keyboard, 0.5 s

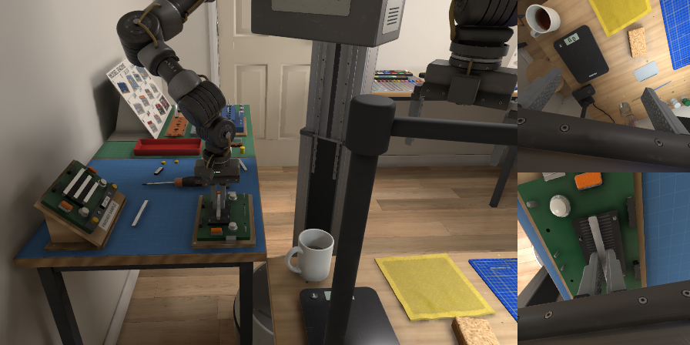R -97 534 831, 0 100 1, -100 0 -6, 8. L 299 227 524, 0 100 0, 81 0 -59, 110. Camera 590, 1 47 88, 100 -2 0

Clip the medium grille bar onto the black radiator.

R> w1 x8
